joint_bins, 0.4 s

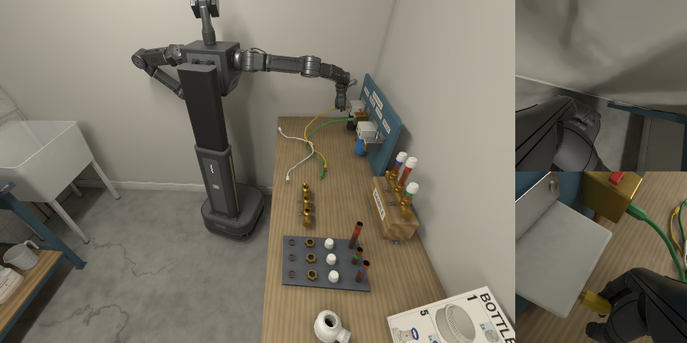R joints 71 81 -100 57 95 -63 153, 392 -692 990, 58 -7 -81, -81 -14 -57, 13, tips 12 27 104, 20 51 106, 6 52 105, -8 34 55, -18 33 50. L joints -53 88 -24 138 164 10 -3, 164 166 967, -7 -96 -28, -46 -22 86, 81, tips 13 10 103, 18 -89 104, 3 -90 105, -11 -90 102, -24 -88 86. Torso joints 875. Base. Camera -1110 -741 1723, 68 31 -66, 37 -93 -5

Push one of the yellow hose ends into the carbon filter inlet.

128 128 128 128 128 128 128 4 128 133 128 128 129 128 128 122 128 128 128 128 128 128 128 128 128 128 128 128 128 128 255 128 128 128 128 128 128 128 128 128 128 128 128 128 128 128 128 128 128 128
